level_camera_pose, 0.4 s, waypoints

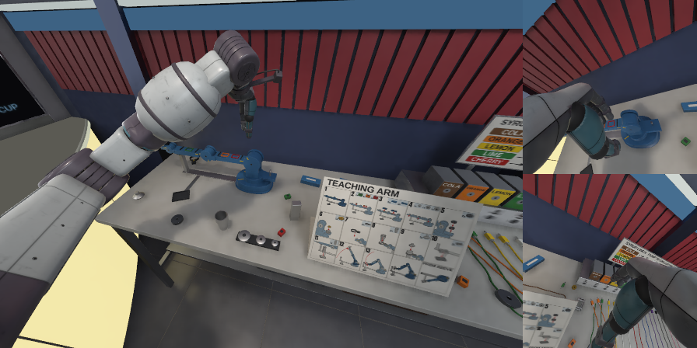R 640 224 268, 0 100 0, 55 0 84, 119, tips 21 -14 152, 30 130 154, 6 130 154. L -48 270 596, 0 100 0, 11 0 -99, 45, tips 22 -24 153, 30 -89 155, 6 -90 155. Base. Head 3 39. Camera 1479, 0 63 78, 100 0 0
R660556317500600500555500584119t500500500i500500500m500500500 L488567399500600500511500401045t500500500i500500500m500500500 B500500500 E500500

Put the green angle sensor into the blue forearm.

L506588398500600500518500402034t500494499i500506499m500504500
